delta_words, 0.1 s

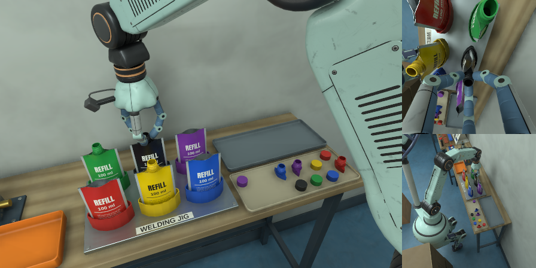R -147 369 485, 0 100 0, -2 0 100, 19, tips 0 -18 145, 14 8 146, -15 9 146. Camera 523, -3 61 79, 100 4 0

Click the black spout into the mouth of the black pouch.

R up 1 tipaway 0 open 19t500490500i510506500m491506500
